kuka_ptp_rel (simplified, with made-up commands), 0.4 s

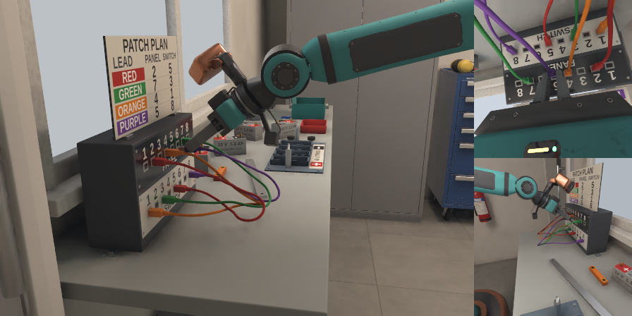R joints 2 -12 116 -8 24 9, 703 -31 153, 78 -8 -62, 10 100 0, 14. Camera 526 750 349, 11 -95 -27, -99 -11 -2

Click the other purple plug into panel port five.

PTP_REL {A1 -0.14, A2 1.16, A3 -0.88, A4 -1.26, A5 -0.15, A6 1.54}
GRIP(0.0)
